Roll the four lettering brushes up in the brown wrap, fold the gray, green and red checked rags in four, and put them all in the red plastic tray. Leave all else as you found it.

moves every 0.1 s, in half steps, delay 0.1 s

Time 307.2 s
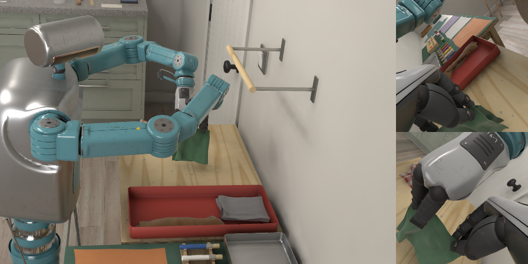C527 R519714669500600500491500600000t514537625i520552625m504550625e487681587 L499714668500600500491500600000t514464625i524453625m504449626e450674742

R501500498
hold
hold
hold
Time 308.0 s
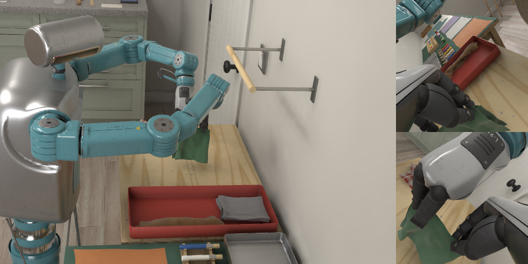C527 R519714669500600500491500600000t514537625i520552625m504550625e487681587 L499714668500600500491500600000t514464625i524453625m504449626e450674742

hold
hold
hold
hold
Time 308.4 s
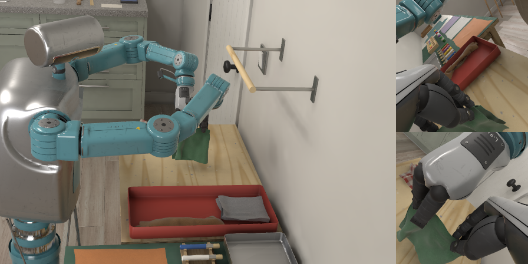C527 R519714669500600500491500600000t514537625i520552625m504550625e487681587 L499714668500600500491500600000t514464625i524453625m504449626e450674742

hold
hold
hold
hold
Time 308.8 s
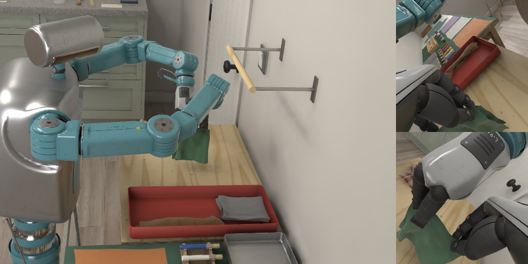C527 R519714669500600500491500600000t514537625i520552625m504550625e487681587 L499714668500600500491500600000t514464625i524453625m504449626e450674742

hold
hold
hold
hold
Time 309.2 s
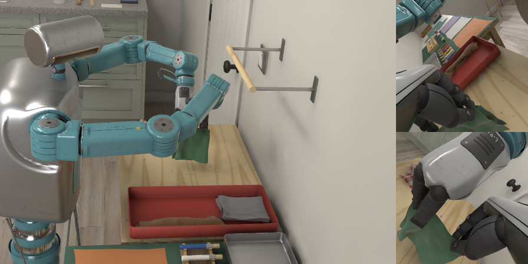C527 R519714669500600500491500600000t514537625i520552625m504550625e487681587 L499714668500600500491500600000t514464625i524453625m504449626e450674742

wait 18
R501500496 L499500494
R501500491 L499500490
R502500487500498500500 L500500486e503492495
R501500484 L501500484500498500500
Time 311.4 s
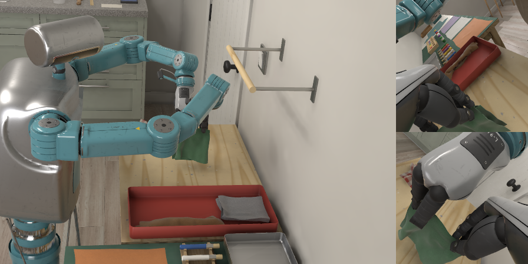C527 R519714668500600500490500600000t514537625i520552625m504550625e487681585 L499714666500600500491500600000t514464625i524453625m504449626e451673741

R502500479 L501502481
R503500478 L500502478
R502500475 L502500475
R502500472498498499500 L502500472500498500500
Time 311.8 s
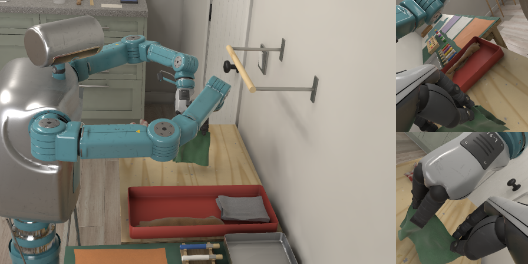C527 R519714664500600500490500599000t514537625i520552625m504550625e488682581 L499714662500600500490500600000t514464625i524453625m504449626e453673739

R504500469 L502500468
R505500465500498500500 L502500465
R504500462 L502500461500498500500
R503500459500498500500e501500462 L503500459
